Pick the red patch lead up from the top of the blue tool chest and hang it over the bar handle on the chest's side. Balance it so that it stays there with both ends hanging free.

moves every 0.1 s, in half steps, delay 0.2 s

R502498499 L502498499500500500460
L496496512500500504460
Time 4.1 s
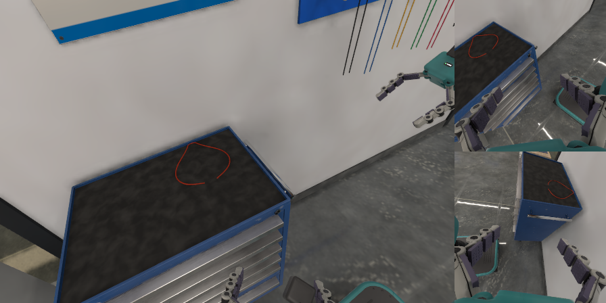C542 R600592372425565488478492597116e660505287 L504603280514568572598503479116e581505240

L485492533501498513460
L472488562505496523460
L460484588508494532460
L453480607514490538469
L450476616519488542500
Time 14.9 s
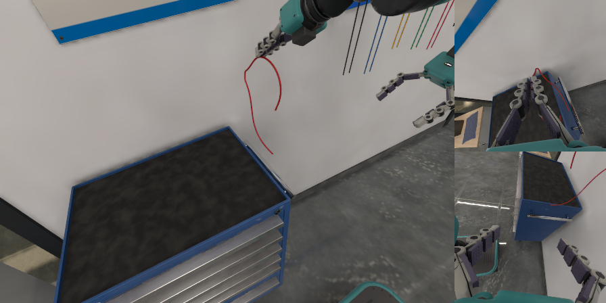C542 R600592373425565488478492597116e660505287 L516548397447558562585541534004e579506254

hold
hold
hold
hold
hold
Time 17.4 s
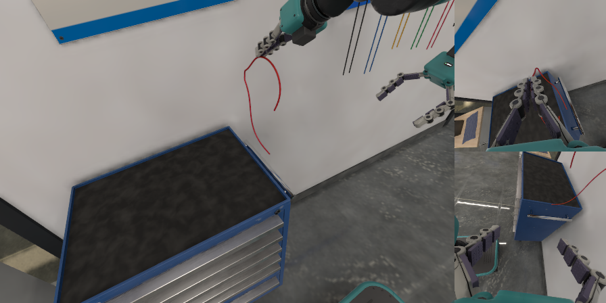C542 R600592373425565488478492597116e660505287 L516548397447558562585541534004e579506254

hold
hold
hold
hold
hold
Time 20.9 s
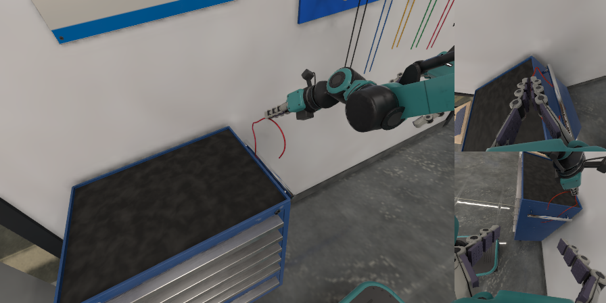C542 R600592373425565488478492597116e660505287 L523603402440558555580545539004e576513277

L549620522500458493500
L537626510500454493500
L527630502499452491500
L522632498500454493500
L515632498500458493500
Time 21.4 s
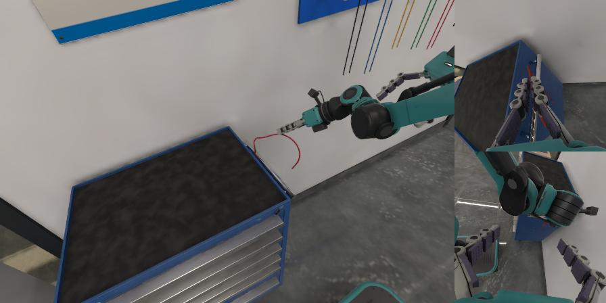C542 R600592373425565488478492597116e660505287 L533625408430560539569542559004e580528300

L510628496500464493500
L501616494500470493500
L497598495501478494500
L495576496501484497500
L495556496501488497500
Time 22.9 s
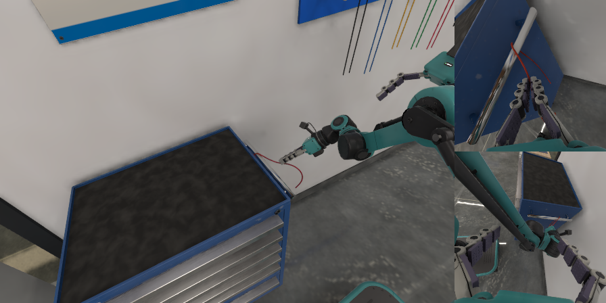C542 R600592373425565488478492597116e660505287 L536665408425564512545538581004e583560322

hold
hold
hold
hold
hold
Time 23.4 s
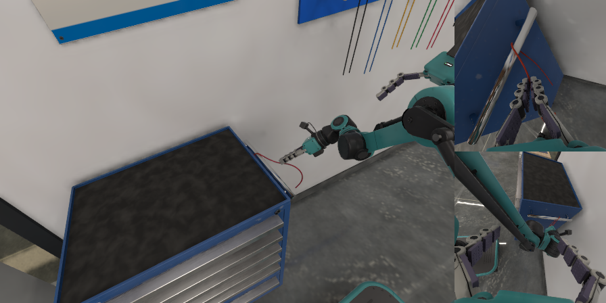C542 R600592373425565488478492597116e660505287 L536665408424564512545538581004e583560322

hold
hold
hold
hold
hold
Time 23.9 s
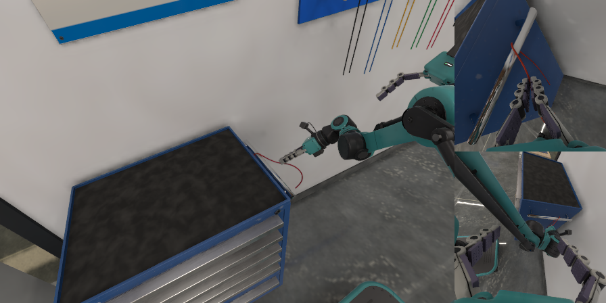C542 R600592373425565488478492597116e660505287 L536665408424564512545538581004e583560322

hold
hold
hold
hold
hold
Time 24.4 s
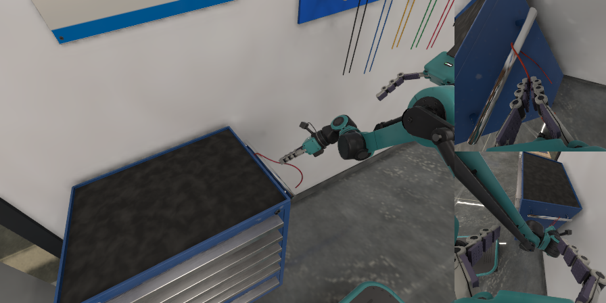C542 R600592373425565488478492597116e660505287 L536665408424564512545538581004e583560322

hold
hold
hold
hold
hold
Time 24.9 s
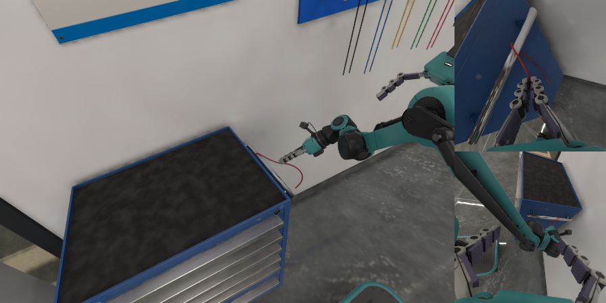C542 R600592373425565488478492597116e660505287 L536665408424564512545538581004e583560322

hold
hold
hold
hold
hold
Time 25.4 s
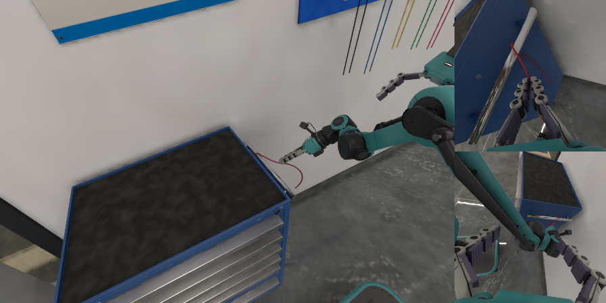C542 R600592373425565488478492597116e660505287 L536665408424564512545538581004e583560322

hold
hold
hold
hold
hold
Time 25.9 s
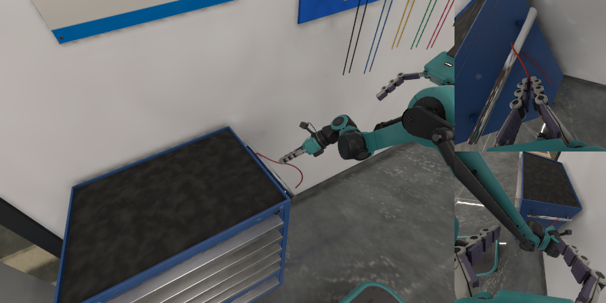C542 R600592373425565488478492597116e660505287 L536665408424564512545538581004e583560322

L499496498500500500540
L499496498500500500540
L499496498500500500540
L499496498500500500540
L498496497500500500540
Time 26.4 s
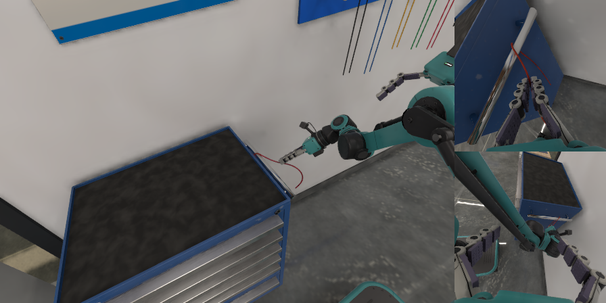C542 R600592373425565488478492597116e660505287 L536664408424564512545538581010e583560322

hold
hold
hold
hold
hold
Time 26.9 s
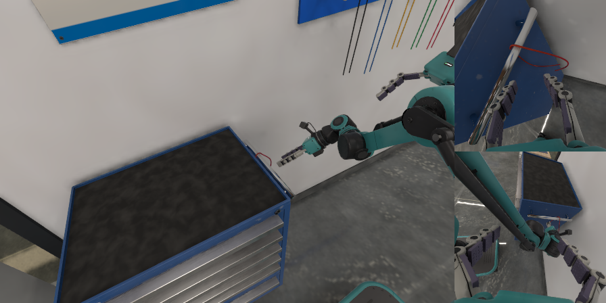C542 R600592373425565488478492597116e660505287 L536664408424564512545538581060e583560322

L501492497503500501540
L501478497508502502540
L502458499515504505540
L500434500523506507540
L500418500529506508525
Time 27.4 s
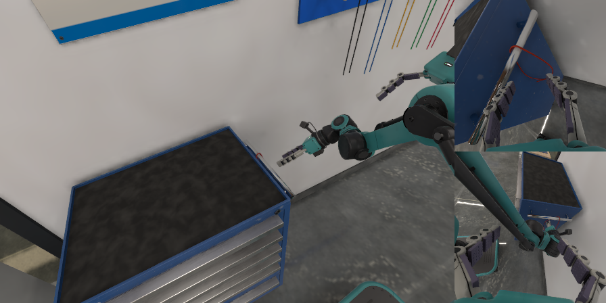C542 R600592373425565488478492597116e660505287 L536663408424564514545537581079e583559322

L499412498533508508500
L499418498531506509500
L499432498526506508500
L500450500518504506500
L500470500
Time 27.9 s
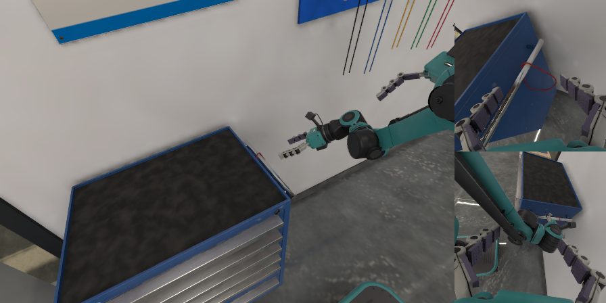C542 R600592373425565488478492597116e660505287 L536648408422555529547522585116e584547316

L499484498
L499492498503500501500
hold
hold
hold
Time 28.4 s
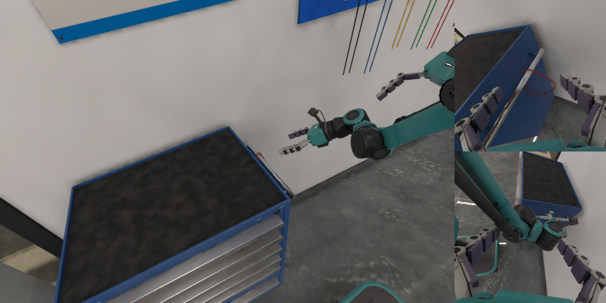C542 R600592373425565488478492597116e660505287 L536643408421552533548518586116e584543313

hold
hold
hold
hold
hold
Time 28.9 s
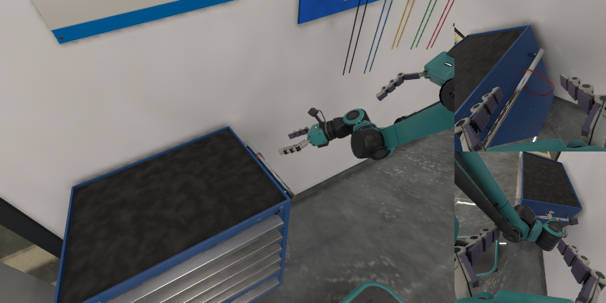C542 R600592373425565488478492597116e660505287 L536643408421552533548518586116e584543313

hold
hold
hold
hold
hold
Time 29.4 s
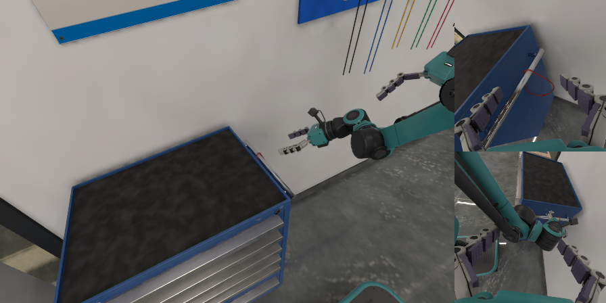C542 R600592373425565488478492597116e660505287 L536643408421552533548518586116e584543313

hold
hold
hold
hold
hold
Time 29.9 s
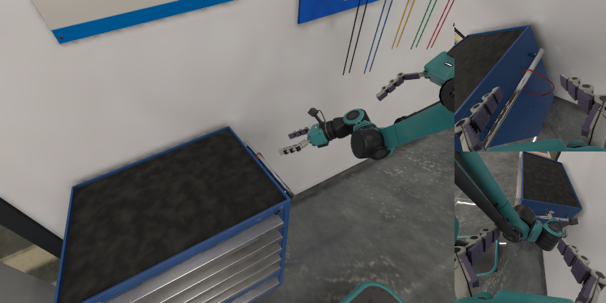C542 R600592373425565488478492597116e660505287 L536643408421552533548518586116e584543313

hold
hold
hold
hold
hold
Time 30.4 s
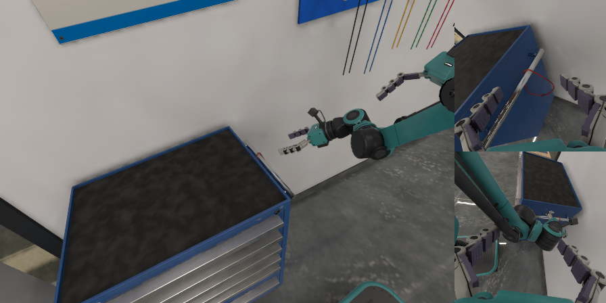C542 R600592373425565488478492597116e660505287 L536643408421552533548518586116e584543313

done
